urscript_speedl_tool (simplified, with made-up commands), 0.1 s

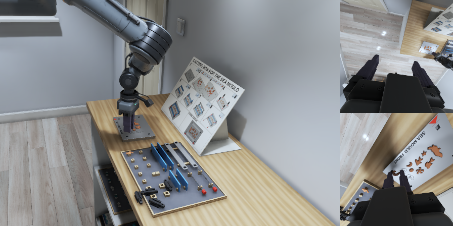R -119 615 1096, 0 100 0, 27 0 96, 20. L -208 110 1576, 0 100 0, 40 0 -92, 94. Base. Camera 665, 3 44 90, 100 -8 0

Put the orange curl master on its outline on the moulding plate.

right: speedl(in_tool([-0.007, 0.011, -0.001, 0.00, 0.01, 1.48]), a=5)
right: rq_move(208)
left: speedl(in_tool([0.000, 0.000, 0.000, 0.00, 0.00, 0.00]), a=5)
left: rq_move(0)
set_base([0.000, 0.000, 0.00])
